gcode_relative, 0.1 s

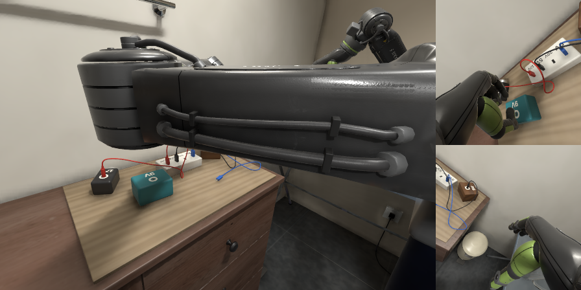R 415 -300 314, 0 0 -100, 100 0 0, 96, tips 15 -12 123, 21 106 124, 4 106 125, -13 107 122, -28 104 102. L 593 167 164, -4 25 -97, -99 -16 0, 10, tips 17 -29 107, 18 -65 108, 6 -43 74, -10 -40 66, -21 -39 59. Base. Camera 126 437 378, 67 -64 -38, -67 -74 5

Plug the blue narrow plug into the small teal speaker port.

T1 G91 G1 X-0.3 Y-0.9 Z0.0
T2 G91 G1 X-0.3 Y-0.8 Z0.3 A0.0 B0.0 C0.0 S10.5
M100 (base) -4.8 -16.4 0.1
